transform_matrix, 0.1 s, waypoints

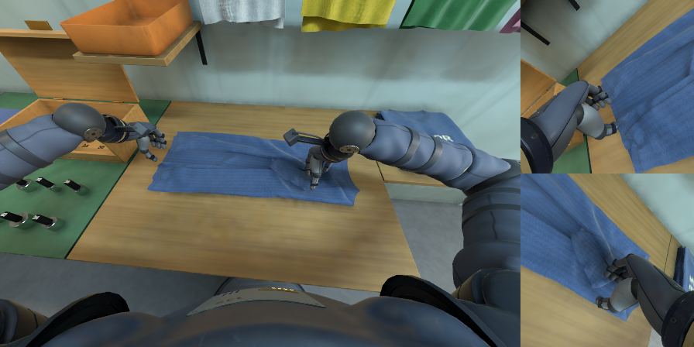R 400 -168 867, -28 4 -96, 95 -14 -28, 44, tips 15 17 125, 21 76 126, 4 76 125, -13 77 122, -27 78 109. L 526 311 873, 0 0 -100, -99 14 0, 40, tips 15 -20 124, 21 -74 125, 4 -74 125, -12 -75 122, -28 -77 110. Base. Head -3 54. Camera 123 -4 1292, 58 -3 -81, -5 -100 0
right matrix: 0.142 0.949 -0.280 0.400 0.990 -0.137 0.038 -0.168 -0.002 -0.283 -0.959 0.867; gripper: 0.044; thumb: 0.015 0.017 0.125; index: 0.021 0.076 0.126; middle: 0.004 0.076 0.125; ring: -0.013 0.077 0.122; little: -0.027 0.078 0.109
left matrix: -0.139 -0.990 -0.004 0.526 -0.990 0.139 0.003 0.311 -0.002 0.004 -1.000 0.873; gripper: 0.040; thumb: 0.015 -0.020 0.124; index: 0.021 -0.074 0.125; middle: 0.004 -0.074 0.125; ring: -0.012 -0.075 0.122; little: -0.028 -0.077 0.110
base: 0.000 0.000 0.000
head: -0.049 0.951

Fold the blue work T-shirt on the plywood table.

right matrix: 0.141 0.950 -0.279 0.447 0.990 -0.136 0.039 -0.175 -0.001 -0.282 -0.960 0.868; index: 0.021 0.075 0.126; middle: 0.004 0.075 0.125
left matrix: -0.139 -0.990 -0.004 0.526 -0.990 0.139 0.003 0.311 -0.002 0.005 -1.000 0.873; gripper: 0.039; thumb: 0.015 -0.019 0.124; ring: -0.012 -0.074 0.122
head: -0.048 0.951
